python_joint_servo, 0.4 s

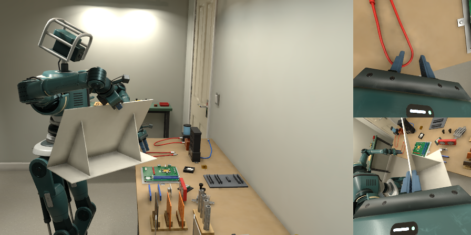R joints 130 70 -119 66 -29 97 -38, 460 -405 466, 12 79 -61, 70 -50 -51, 3. L joints 61 71 -100 117 -141 46 58, 406 304 45, 40 -7 -91, -16 -99 1, 40. Torso joints 490. Base. Camera 890 -1702 740, -14 96 -23, 99 16 5
right.servo_j([2.277, 1.222, -2.072, 1.147, -0.507, 1.696, -0.662])
right.gripper.move(0.003)
left.servo_j([1.065, 1.245, -1.745, 2.035, -2.454, 0.802, 1.008])
left.gripper.move(0.040)
torso.move(0.490)
base.move(0.000, 0.000, 0.000)

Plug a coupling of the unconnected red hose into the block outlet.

right.servo_j([2.278, 1.220, -2.072, 1.143, -0.504, 1.702, -0.657])
right.gripper.move(0.000)
left.servo_j([1.113, 1.274, -1.702, 2.039, -2.453, 0.893, 1.153])
